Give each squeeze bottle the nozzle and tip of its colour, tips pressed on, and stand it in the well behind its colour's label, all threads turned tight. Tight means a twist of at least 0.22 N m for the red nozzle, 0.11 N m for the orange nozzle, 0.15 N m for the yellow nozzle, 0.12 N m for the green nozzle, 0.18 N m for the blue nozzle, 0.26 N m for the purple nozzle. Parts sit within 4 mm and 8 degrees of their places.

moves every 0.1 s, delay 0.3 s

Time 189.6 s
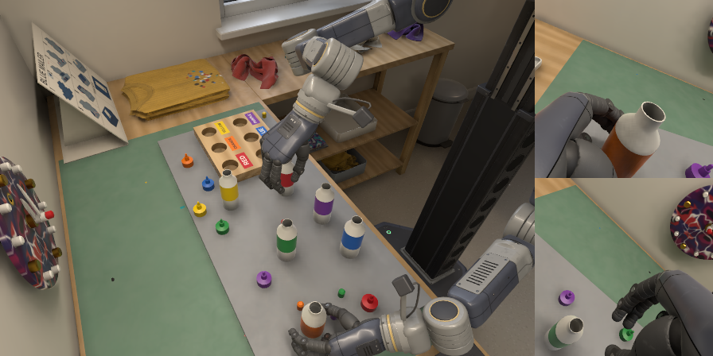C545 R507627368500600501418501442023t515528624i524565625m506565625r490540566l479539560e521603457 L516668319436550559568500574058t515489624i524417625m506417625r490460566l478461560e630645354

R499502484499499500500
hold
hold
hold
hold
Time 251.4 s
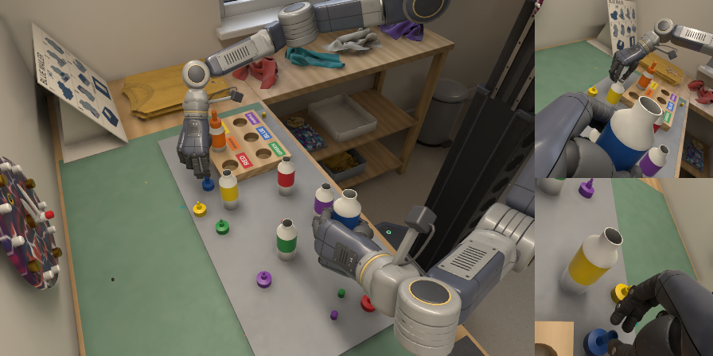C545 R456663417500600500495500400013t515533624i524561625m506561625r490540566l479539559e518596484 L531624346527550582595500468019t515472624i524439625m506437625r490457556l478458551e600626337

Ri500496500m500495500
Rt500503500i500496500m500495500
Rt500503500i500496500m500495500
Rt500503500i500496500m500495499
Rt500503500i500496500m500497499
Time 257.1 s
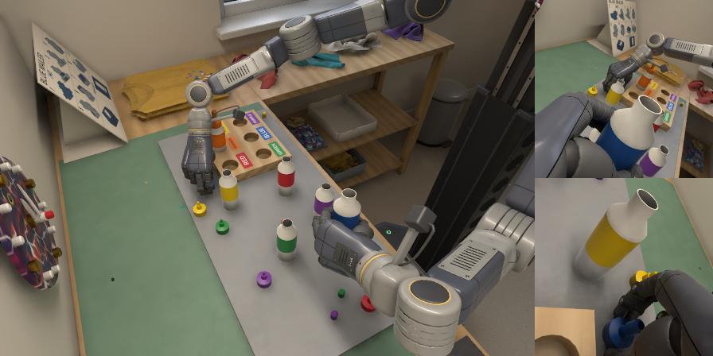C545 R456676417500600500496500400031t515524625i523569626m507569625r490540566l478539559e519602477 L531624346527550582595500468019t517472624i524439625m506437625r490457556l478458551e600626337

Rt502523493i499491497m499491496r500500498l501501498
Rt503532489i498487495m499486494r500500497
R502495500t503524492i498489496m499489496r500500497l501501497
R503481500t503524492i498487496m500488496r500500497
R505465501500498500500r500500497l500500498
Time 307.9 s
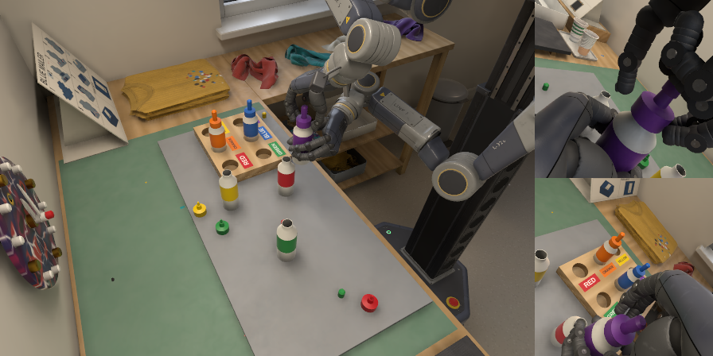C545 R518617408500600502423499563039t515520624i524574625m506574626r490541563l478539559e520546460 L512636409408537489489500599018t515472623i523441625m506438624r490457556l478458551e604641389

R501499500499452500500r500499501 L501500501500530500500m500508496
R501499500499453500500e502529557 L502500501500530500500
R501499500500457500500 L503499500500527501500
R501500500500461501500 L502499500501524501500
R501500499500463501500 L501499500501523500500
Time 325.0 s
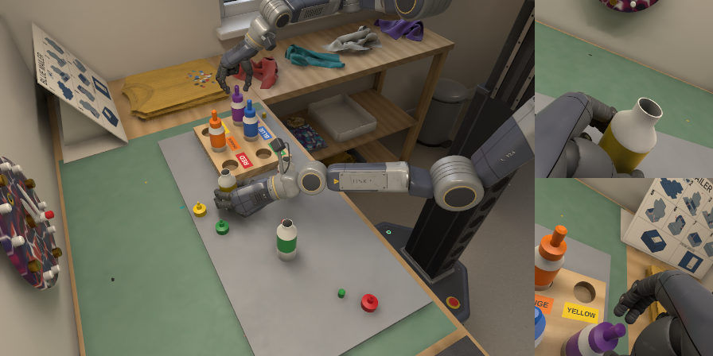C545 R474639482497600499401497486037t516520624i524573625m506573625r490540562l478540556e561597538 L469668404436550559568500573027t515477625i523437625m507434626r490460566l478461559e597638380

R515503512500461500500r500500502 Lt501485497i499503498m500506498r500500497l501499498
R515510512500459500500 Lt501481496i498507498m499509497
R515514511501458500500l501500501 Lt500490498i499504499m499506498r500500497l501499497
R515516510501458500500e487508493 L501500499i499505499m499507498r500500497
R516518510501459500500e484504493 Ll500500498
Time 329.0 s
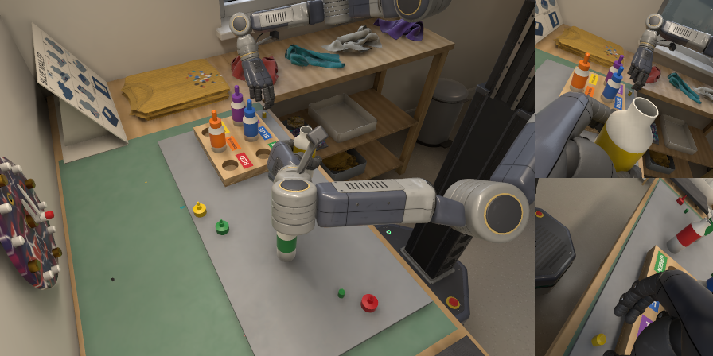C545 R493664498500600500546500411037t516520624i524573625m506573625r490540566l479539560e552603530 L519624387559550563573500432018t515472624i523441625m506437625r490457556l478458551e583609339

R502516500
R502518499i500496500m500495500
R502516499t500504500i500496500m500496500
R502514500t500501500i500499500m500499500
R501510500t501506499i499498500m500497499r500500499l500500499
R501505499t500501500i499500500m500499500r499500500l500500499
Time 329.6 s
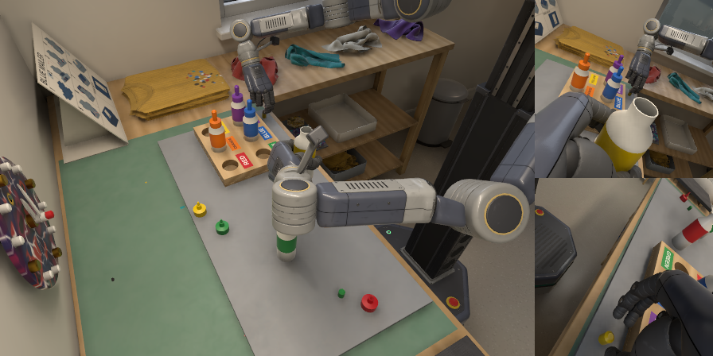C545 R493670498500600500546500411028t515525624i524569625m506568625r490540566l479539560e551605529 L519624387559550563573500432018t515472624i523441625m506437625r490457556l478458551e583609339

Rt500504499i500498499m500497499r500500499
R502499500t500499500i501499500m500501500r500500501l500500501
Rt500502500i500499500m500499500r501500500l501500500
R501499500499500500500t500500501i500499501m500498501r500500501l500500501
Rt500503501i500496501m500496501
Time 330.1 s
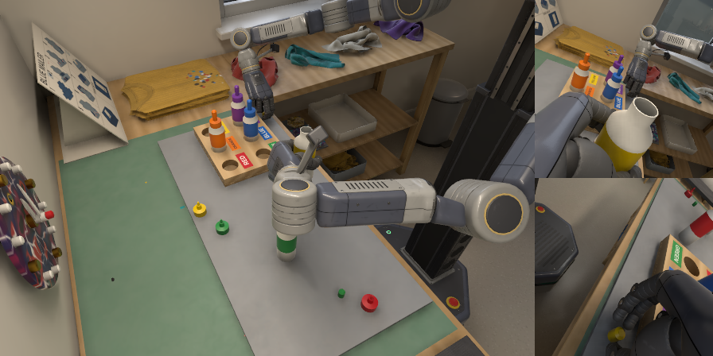C545 R493675498500600500546500411021t515529624i523566625m506564625r490540565l479539559e551607527 L519624387559550563573500432018t515472624i523441625m506437625r490457556l478458551e583609339

Rt500503500i500496500m500495500
Rt500505500i500494500m500495500
Rt500505500i500494500m500494500
Ri500494500m500495500
Rt500499500i500493500m500499500
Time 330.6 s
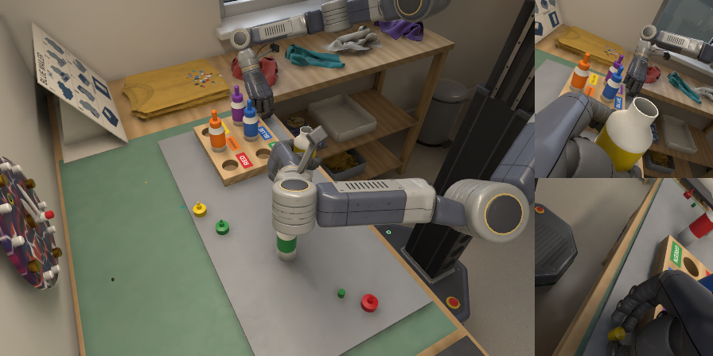C545 R493675498500600499546499411015t515532624i524562626m506561626r490540566l479539560e551608527 L519624387559550563573500432018t515472624i523441625m506437625r490457556l478458551e583609339

Rt500502499i500498499m500498499
Rt500508498i499497498m500496498r500500499l500500499
Rt501512497m500495498r500500497l501500497
R502496499i499497499e498495501
R502482499t501509497i499496499r500500497l501500497
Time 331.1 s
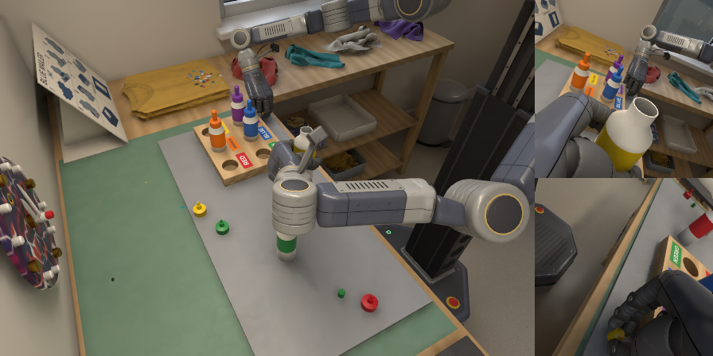C545 R493675498500600499546499411008t515533625i524555626m506557626r490540566l479539560e551608527 L519624387559550563573500432018t515472624i523441625m506437625r490457556l478458551e583609339

R501466498r500500497l501500497
R500453496500501500500r500500497
R498444492500502500500e497478509
R496443486500504500500i499495498r500500497l500500498e494476507
R494446480500506500500t500510497m499494497l500500498e491477503
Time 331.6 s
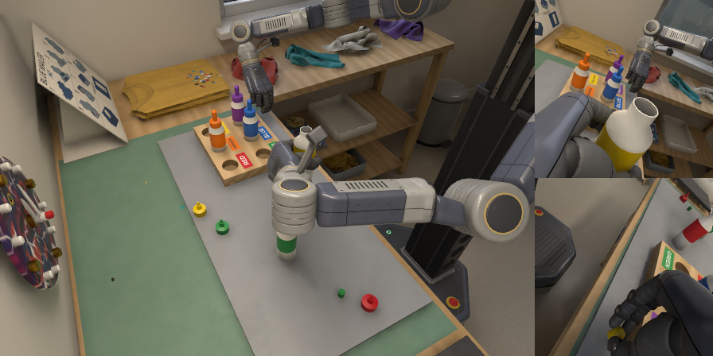C545 R493665498500600499546500411006t516535624i524556626m507556626r490540562l479539555e552602531 L519624387559550563573499432018t515472624i523441625m506437625r490457556l478458551e583609339

R490452471500508500500t500511497i499494498r500501497
R487459462500511500500m500493497l500501498
R484471455500513500500t501512496m500494497
R482482450500514500500t501510497i499496499m500495498r499501499e479493486
R481493447499515500500t501511496i498495498m499494497l500501499e478497483
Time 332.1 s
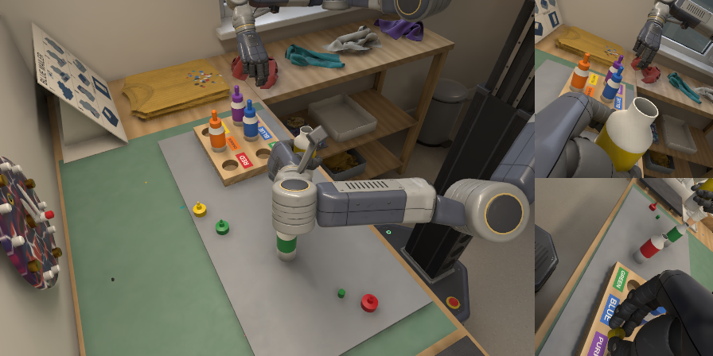C545 R489638489500600500537500407006t515535624i524556625m506556625r491540558l479539553e549593532 L519624387559550563573500432018t515472624i523441625m506437625r490457556l478458551e583609339

R481501447499516500500t501512496r499501499e479501481 Lt502491498i499505498m500506497
R481508447500516500500r500501499e480504479
R481513448500516501500i499494498r500502499l500501500e478504476
R481517448500516501500e480505475
R481519449500515501500e480505472
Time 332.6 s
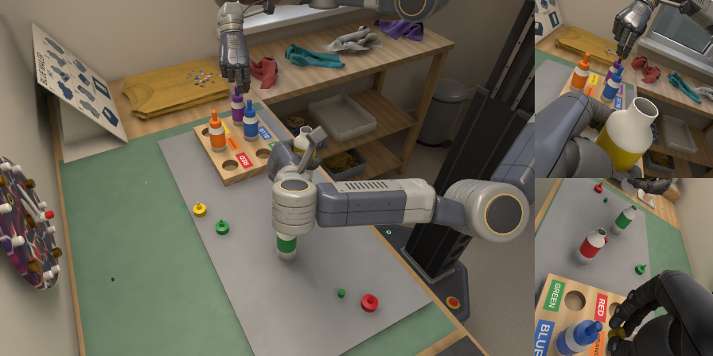C545 R479630461501600500511500401005t516536624i524556626m506556625r490542557l478541551e538590525 L519624387559550563573500432018t515472624i523441625m506438625r490457556l478458551e583609339

R481520449500515501500
R481521450500515501500
R482522450500515501500
R482522450500515501500e483503460
R482523451500515501500e484501456
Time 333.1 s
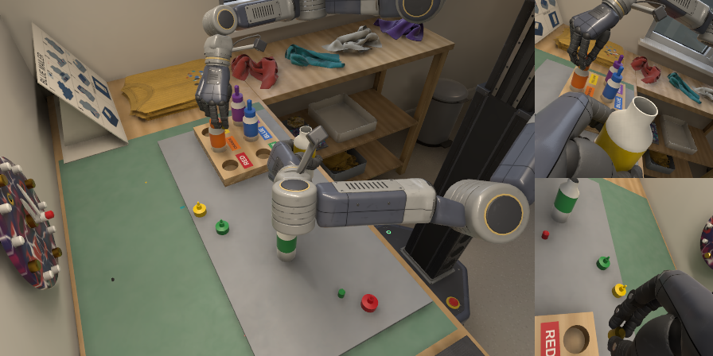C545 R467639432501600500481500402005t516536624i524556626m506556625r490543556l478542551e527592510 L519624387559550563573500432017t516472624i523442624m506438624r490457556l478458551e583609339

R482524452500515501500t500511497e487503452
R484525458500513501500e492505453
R488525468500510501500
R493522483500506501500
R498519495
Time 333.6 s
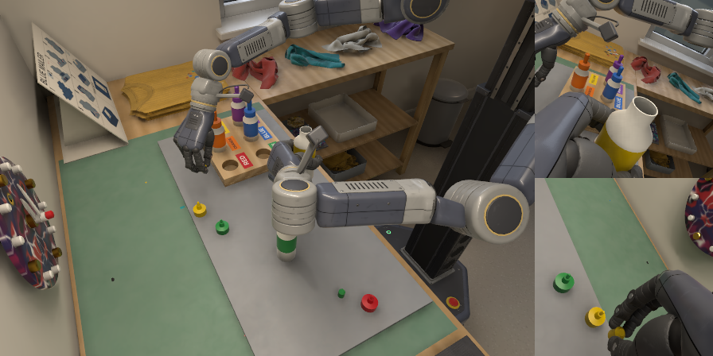C545 R457651405501600499455500411005t516536624i524556626m506556625r490543556l478542551e518593487 L519624387559550563573500432017t516472624i523442624m506438624r490457556l478458551e583609339

R501511501t500510497i499495498m500495498
Rt499508497i499496498m500496498
R501499501 Lt500491498i500503499
Ri499496499
R501500500501501501500
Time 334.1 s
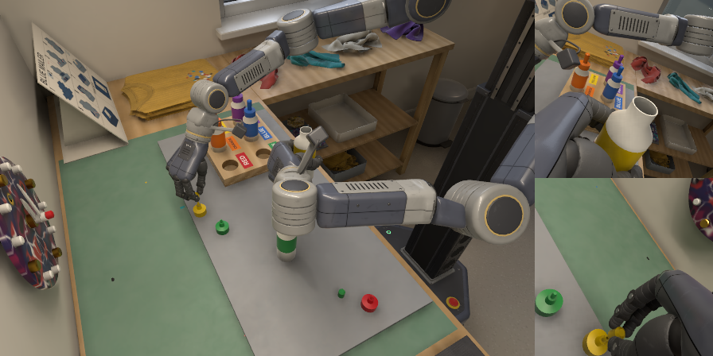C545 R453662395501600499446500416005t515535624i524556626m506556625r490543556l478542551e517597475 L519624387559550563573500432017t516472624i523442624m506438624r490457556l478458551e583609339

R502501499503501502500
R503502498505500503500
R502504498
R502505499
R502505501
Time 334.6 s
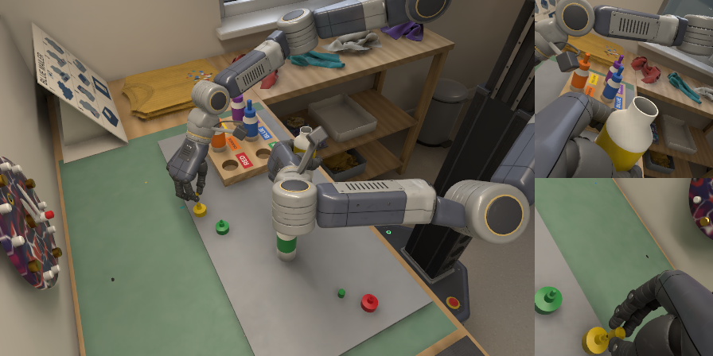C545 R453662395499600501446501416006t515535624i524556626m506556625r490543556l478542551e517597475 L519624387559550563573500432017t515472624i524442624m506438625r490457556l478458551e583609339

R501504501
R501504501
R502504500
R502504500t501508498
R502505500t501509497 L501500500
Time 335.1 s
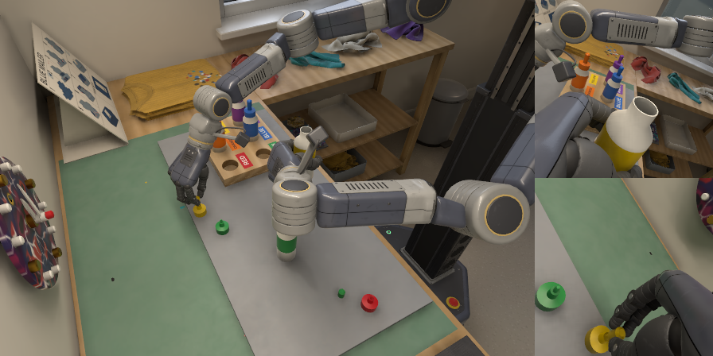C545 R453665395497600504446502416006t514535624i524556626m506556625r490543556l478542551e517597473 L519624387559550563573500432017t515472624i524442624m506438625r490457556l478458551e583609339

Rt502511497i499495498m500495498
Rt502512497m500495498
Ri499494498
hold
R502503501t502514495i498493497m500494497
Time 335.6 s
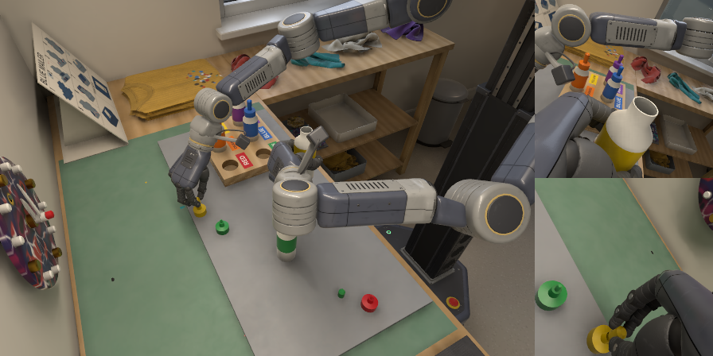C545 R453666395497600504446502416005t515536624i524555625m506556625r490543556l478542551e518598473 L519624387559550563573500432017t515472624i524442624m506438625r490457556l478458551e583609339

R502504500t503521492i497490496m500490496
R502506500t503522491
R502507500i498489496
R502507500
R502508500
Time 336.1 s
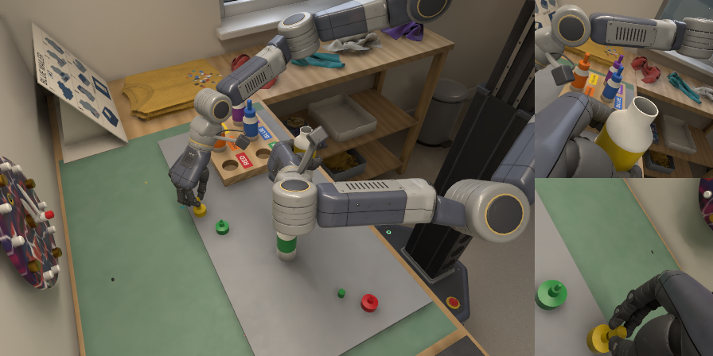C545 R453666395497600504446502416004t515536624i524555625m506555625r490543556l478542551e518598472 L519624387559550563573500432017t515472624i524442624m506438625r490457556l478458551e583609339

R502509500
R502510500
R502511500
hold
hold
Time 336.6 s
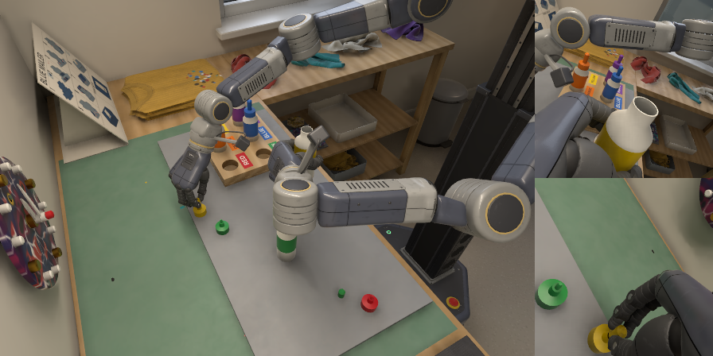C545 R453667395497600504446501416003t516536624i525554625m506554625r490543556l478542551e518599472 L519624387559550563573500432017t515472624i524442624m506438625r490457556l478458551e583609339

R502505501
R503502501
hold
R502502500
hold
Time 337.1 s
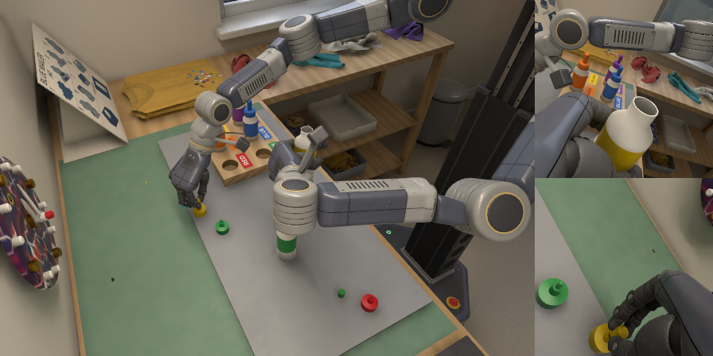C545 R453668395497600504446501416003t516536624i524554625m506554625r490543556l478542551e518599471 L519624387559550563573500432017t515472624i524442624m506438625r490457556l478458551e583609339

hold
Rt501517494i497493497m499495498
Rt500506498i499498499m500498499
Rt500499500i500501500m500501500
Rt500498500i501502500m501502500
Rt500497500i500503500m500503500
Rt500497500i500503500m500504500
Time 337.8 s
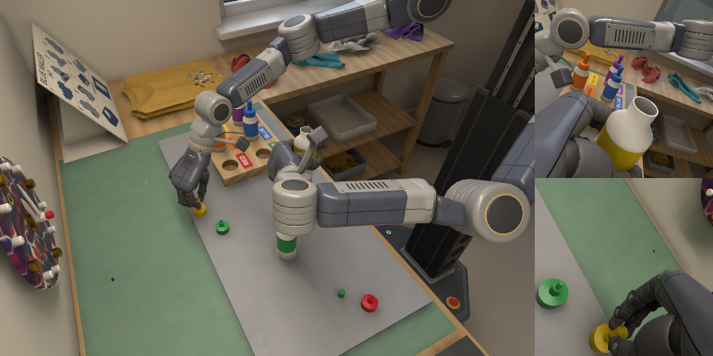C545 R453668395497600504446502416004t515536624i524555625m506554625r490543556l478542551e518599472 L519624387559550563573500432017t515472624i524442624m506438625r490457556l478458551e583609339

hold
Rt501500500i500503500m500503500r500498502l500499502
R502498501t500501500i500503500m500502500r500497504l501498503
R502493501499500500500r500498507l501498506 Lt499491498i499502500m500507497
R501487501498500499500l500499503e497494501
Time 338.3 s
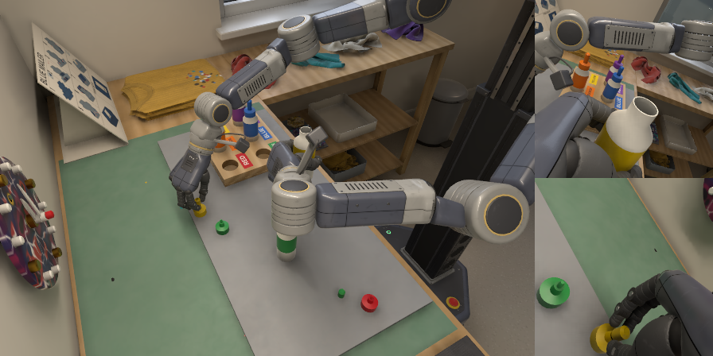C545 R453669395497600504446502416012t515531624i524558625m506559625r490543556l478542551e518600472 L519624387559550563573500432017t515472624i524442624m506438625r490457556l478458551e583609339

R500484500498500498500i499500500m500501500r500499503
R500485501498500499500r500500502l500500502
R502491501498500499500r500500502
Rr500500502
Rr500500502l501500502
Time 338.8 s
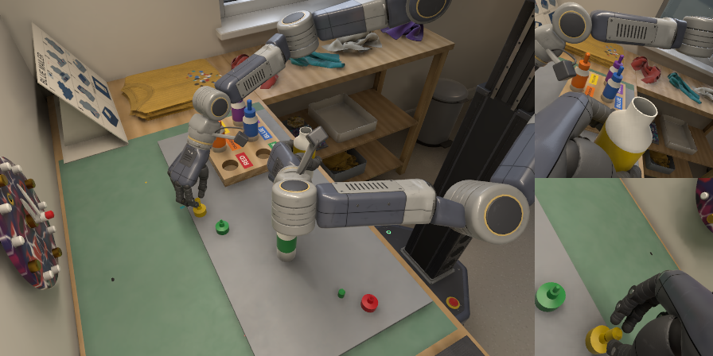C545 R453664395499600502446501416014t515532624i524561625m506561625r490540563l478540556e517597473 L519624387559550563573500432018t514472623i523441625m507438625r490457556l478458551e583609339

hold
hold
Lt501492499i500504499
Rt500505500i500496500m500496500
hold
Ri500495500m500496500
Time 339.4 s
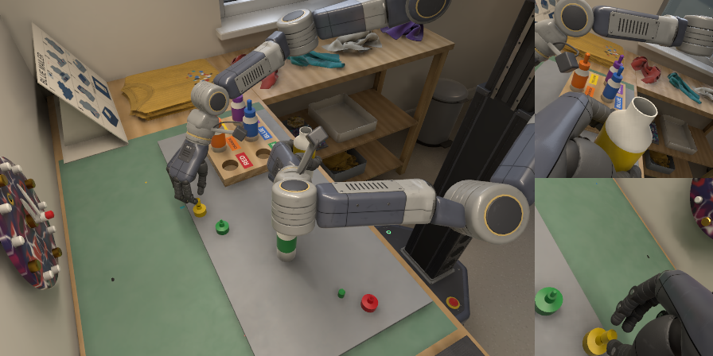C545 R453662395500600500446500416014t515532624i523561625m506561625r490540566l479540559e517597474 L519624387559550563573500432018t514472623i523441625m507438625r490457556l478458551e583609339

Rt500504500i500495500m500496500
Rt500504500i500495500m500496500
Rt500504500i500495500m500496500
Rt500504500m500496500
Rt500502499i500498499m500499500
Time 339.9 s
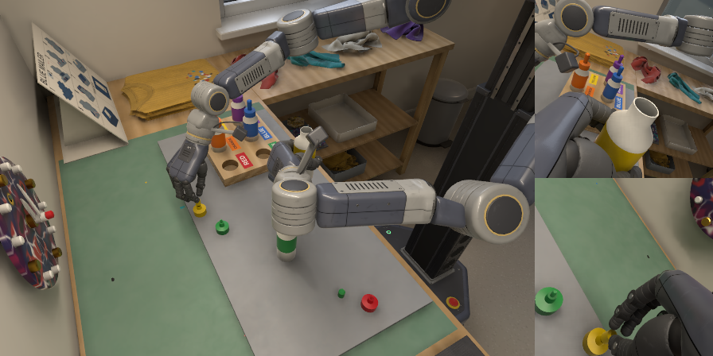C545 R453662395500600500446500416002t515538624i524555625m506556625r490540566l479540559e517597474 L519624387559550563573500432018t515473624i524441625m507438624r490457556l478458551e583609339

Rt500507498i499496499m500497499r500500498l500500499
R501500500t501512496i498494498m499495498r500500497l500500497
R501502500t501508498i499495499m499497499r500500497l501500497
R502506500t500503499i500497499m500499499r500500497 Lt502490498
R502509500r500500497l500500498
R502512501t501505498m500497499
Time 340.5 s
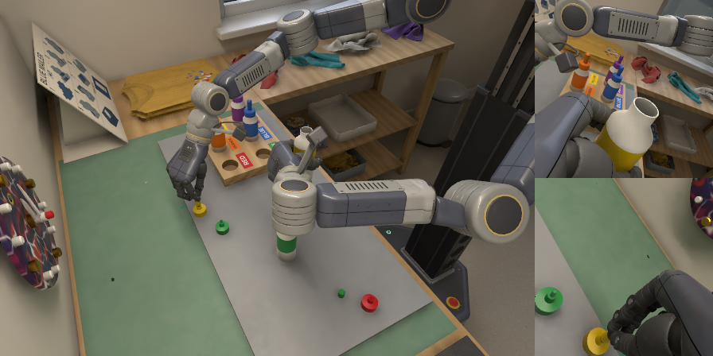C545 R453663395500600500446500416000t515543624i524551626m506551625r490540565l479540558e517597474 L519624387559550563573500432018t515473624i524441625m507438624r490457556l478458551e583609339

R502516501t502510497i499497498m500495498r500501498l500501498
R502520501t502512496i498496498r500501498l500501498
R503523501t501508498i499499499m500497499r500501498
R503524501t501508498i499498499
R503526501
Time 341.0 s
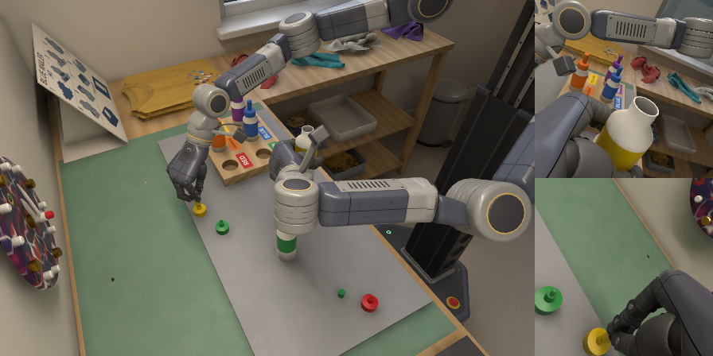C545 R453664395499600500446499416000t514542624i524548625m506551625r490540561l479540555e518599473 L519623387559550563573500432018t516473624i524441625m507438624r490457556l478458551e583609339

R503527501
R503519501
R503505502e499498505
R502498501e499495506
R503497501t501507498i500499499r500500501l500500501e499497503
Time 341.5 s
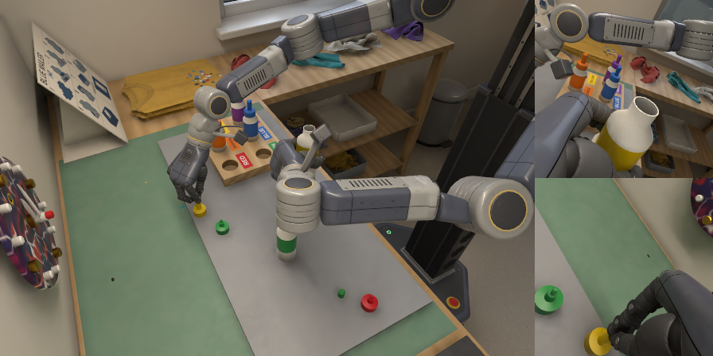C545 R453665395498600499446498416000t514542624i523548625m506550624r490541559l478541553e518600471 L520623388559550563573500432018t516473624i524441625m507438624r490457556l478458551e583609339

R504498502
hold
hold
hold
hold
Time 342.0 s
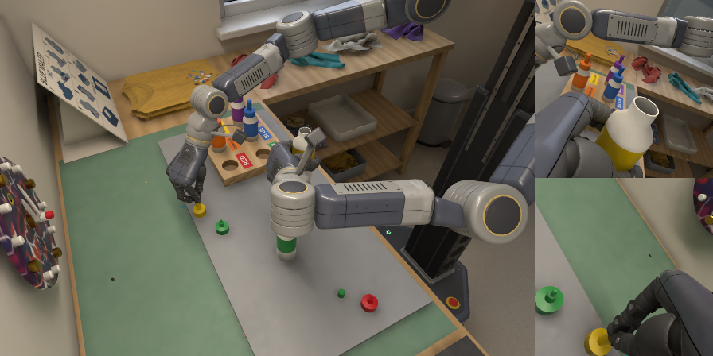C545 R453664394500600501446500416000t514542625i523548625m507551625r490541560l478541554e517598474 L518624387559550563573500432018t516473624i524441625m507438624r490457556l478458551e583609339

R501500501
Rt501506498i500501500m499498499
R502500501t501503499m500499500r500500501l501499501
Rt501506498m500498499r500500502l501499502
Rt502509497i499498499m500496498
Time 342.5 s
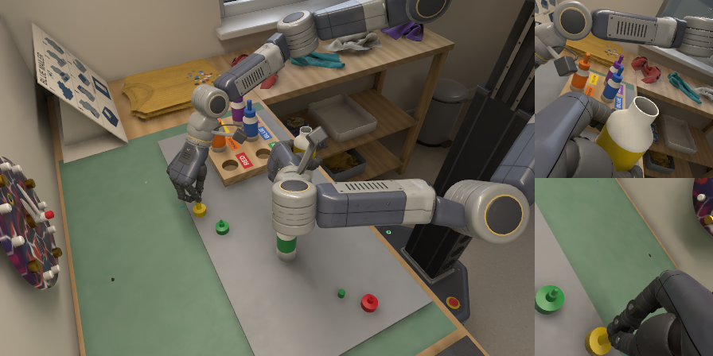C545 R453664395500600500446500416000t514542624i523548625m507551625r490541560l478541554e518598474 L519624387559550563573500432018t516473624i524441625m507438624r490457556l478458551e583609339

Rt502508498i500499500m500497499r499500500l500501500
Rt501507498l500500499
Rt501505498i500501500m500499499r500500499
Rt501495500i501509501m500507500r500500501l500499501
Rt500482501i501519501m500518501r500499503l501499503
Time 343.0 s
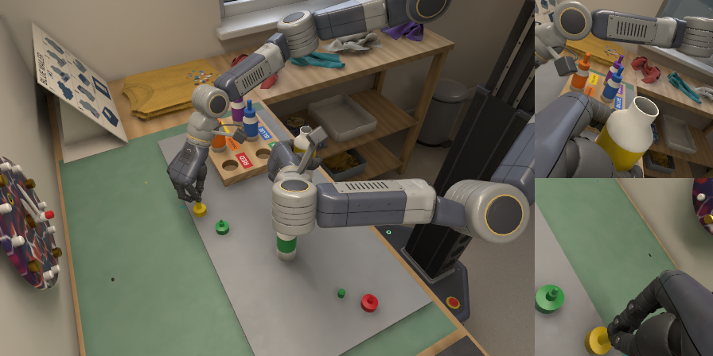C545 R453664395500600500446500416000t514542624i523548625m507551625r490541562l479540556e518598474 L519624387559550563573500432018t516473624i524441625m507438624r490457556l478458551e583609339

Rt500477500i501524500m500521500r500499505l501498503
Rt500477500i500519499m499517500r500499503l501499502
Rt501482499i499511499r500500502l500500502
Rt501489499
Rm500501500
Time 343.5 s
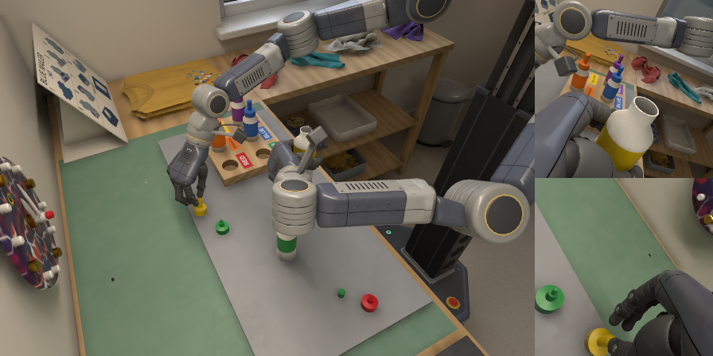C545 R453664395500600500446500416021t515530625i525565627m507567626r490540564l479539558e518598474 L519624387559550563573500432018t516473624i524441625m507438624r490457556l478458551e583609339

Rt500499500
Rt500505501
R502502500t500506501
R502509501
R501516501t500503500
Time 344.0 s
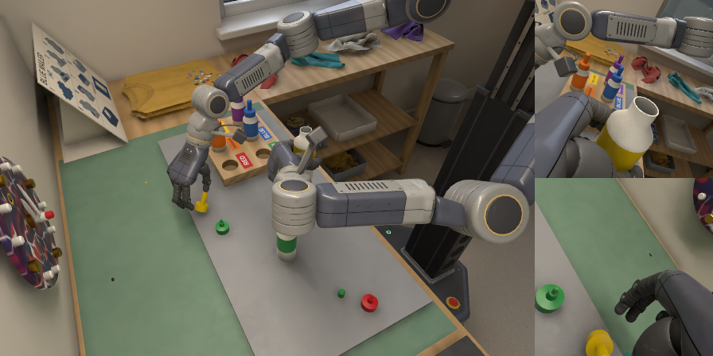C545 R453665395500600500446500416049t515512623i524576626m506575625r490540566l479539560e518598474 L519624387559550563573500432018t516473624i524441625m507438624r490457556l478458551e583609339

R501520500
R502519500
R502514500
R502509501
R502504500
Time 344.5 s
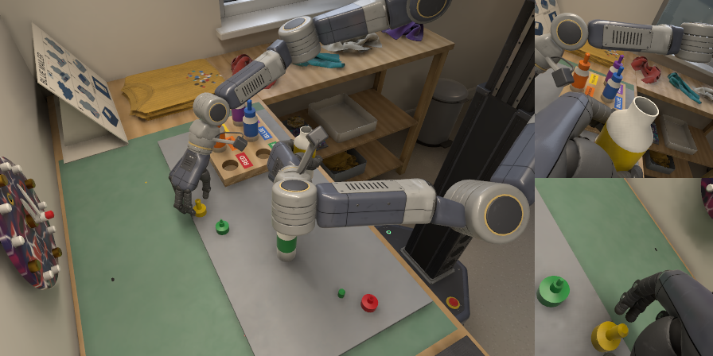C545 R453671395500600500446500416042t515518624i524576626m506575625r490540566l479539560e519602472 L519624387559550563573500432018t516473624i524441625m507438624r490457556l478458551e583609339

hold
Lt500491498m499506497
hold
Rt499504500i500494500m500495500
hold
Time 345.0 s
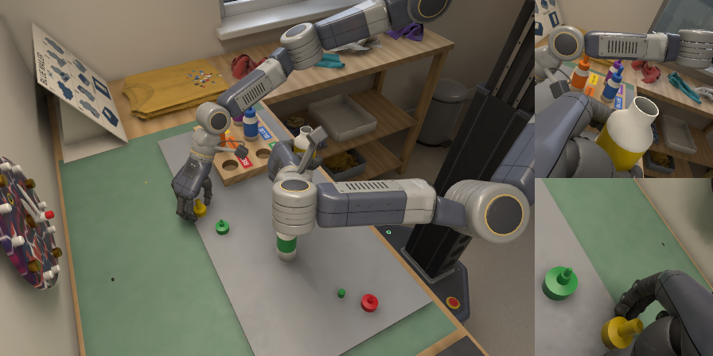C545 R453676395500600500446500416042t516518624i524575626m506575625r490540566l479539560e520604470 L519624387559550563573500432018t516473624i524441625m507438624r490457556l478458551e583609339

Rt500504500i500494500m500495500
Rt500504500i500493499m500495500
Rt500504500i500492499m500495500
Rt500504500i500493500m500495500
Rt500499500i500499500m500494500
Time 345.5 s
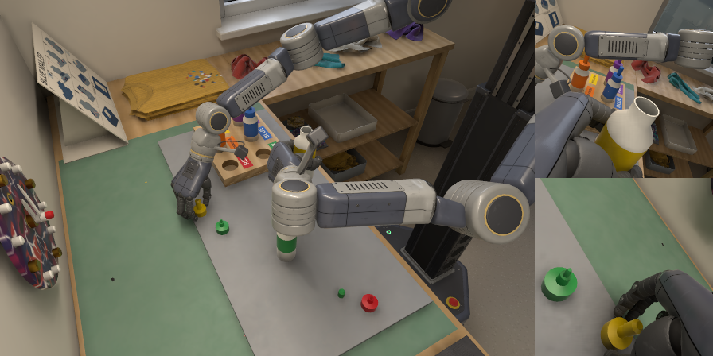C545 R453676395500600500446500416035t515522624i524572626m506571625r490540566l479539560e520604470 L519624387559550563573500432018t515472624i524441625m506438624r490457556l478458551e583609339

Rt500503499i499497499m500498499
Rt501517496i499491497m500494497r500500498l500501499
Rt503530491i498486496m500488495r500500497l501500497
R502492501500498500500t504535487i498483494m499485493r500500497l501500497 L502501504500498500500
R504475501500494500500r500500497l501501497 L502506513501494500500
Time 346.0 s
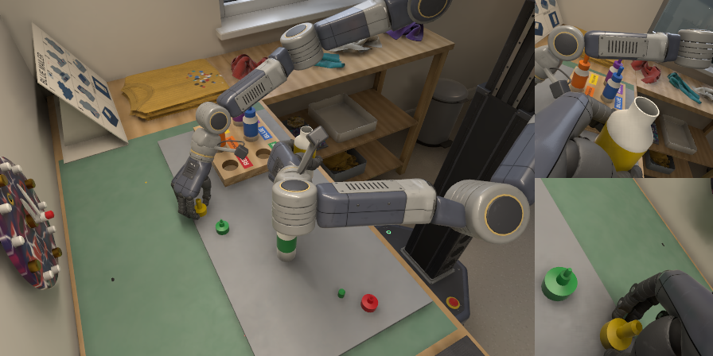C545 R453676395500600500446500416028t515523624i524566626m506565626r490540566l479539560e520604470 L519624387559550563573500432018t515472624i524441625m506438624r490457556l478458551e583609339

R506458501500489501500t503527491i498484495m499487495r500500497l501501497e493482512 L503511523501490500500
R510448502500480501500t502523493i497486496m500490496r500500497e492478509 L504515531502487501500
R514444503500473500500t503526491i497484495m501488495r500500497l500500498e493479503 L504517536502486501500
R516444503500470499500t503530489i497483495m500487495r500501497l500500498e495479497 L503517536502485500500t500489498i499505499
R519446504500469499500t504533487i497481494m500485494l500500498e494477493 L502515533502486500500t500491498i499504499m500506498
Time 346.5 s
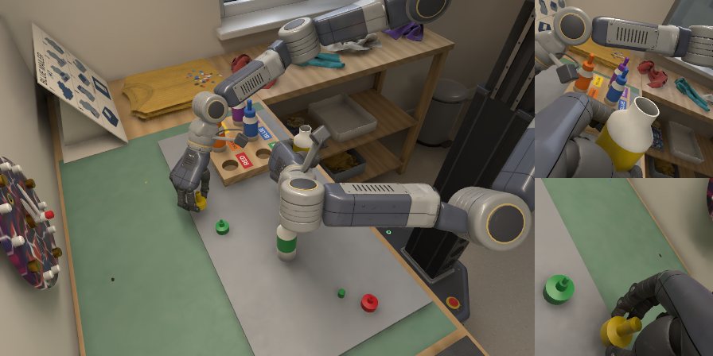C545 R454666395499600500454500411024t515527624i525566625m505564625r490540561l479540555e518600474 L519627393554549569579500438018t515472624i524441625m506438624r490457556l478458551e587615339

R526449505500469499500r500501498l500501498e495477496 L502512526502488501500
R533453506500469500500i497481493 L503508517501492501500
R540457508500470500500r500501499 L502503508
R546461509500472499500
R550467511500474499500e499490511 L501500500500500500500
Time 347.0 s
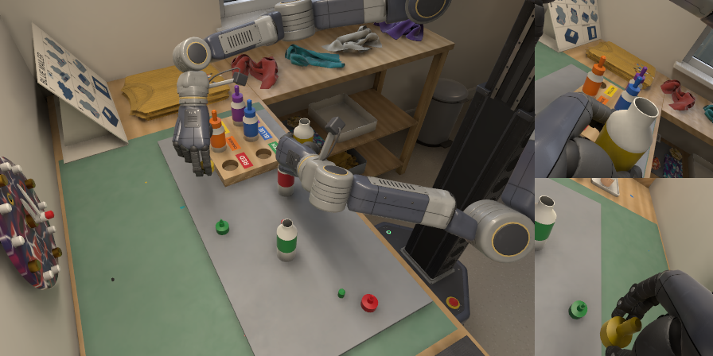C545 R463637398499600500508500400023t515527624i524566626m506564625r490541558l479540552e515588476 L519635412534547582592503460018t515472624i523441625m507437625r490457556l478458551e600631344

R552470511500475499500r499501499l500501499e501492513
R554473512500476499500e501495511
R556475512500476499500e501496509
R557476512501477499500e501496507
R551482510501479499500e501496505
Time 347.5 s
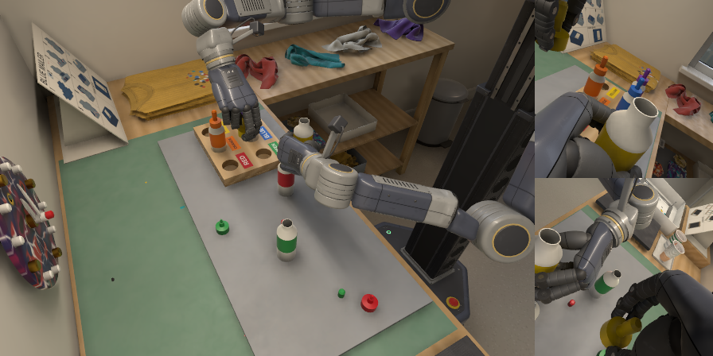C545 R488617403499600499557500418023t514527624i525566626m506564625r490542556l478541551e515582483 L519636414531546583593503463018t515472624i523441625m507438625r490457556l478458551e601632345

R538493507500484499500
R524502504500491499500
R511503502500496499500t505531488m500486494r500501500
Rt504523492i497486495m500490496
hold
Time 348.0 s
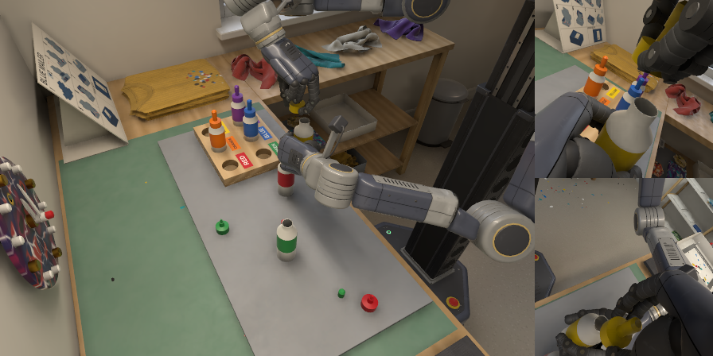C545 R514607409499600499584501446023t514527624i525566626m506564625r490542556l478542551e516580488 L519636414531546583593503463018t515472624i523441625m507438625r490457556l478458551e601632345

L502499500
Ri497486496
hold
R502499499
hold
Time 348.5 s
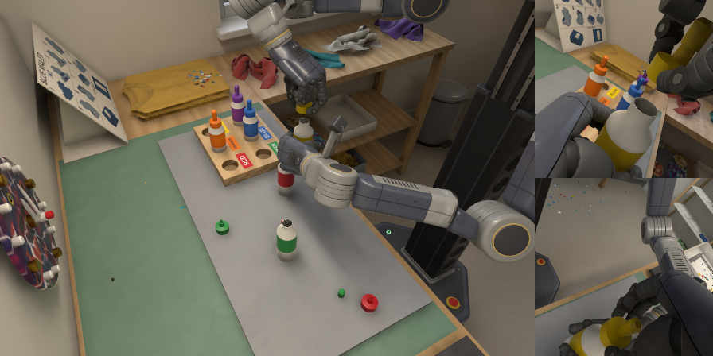C545 R517608410500600499586500449024t516526624i524566625m506564625r490543556l478542550e516581488 L519636414531546583593503463018t515472624i523441625m507438625r490457556l478458551e601632345

hold
hold
R502504496501500499500
R502509494502499498500t501524492
R502512495501496499500 L502499499500503500500
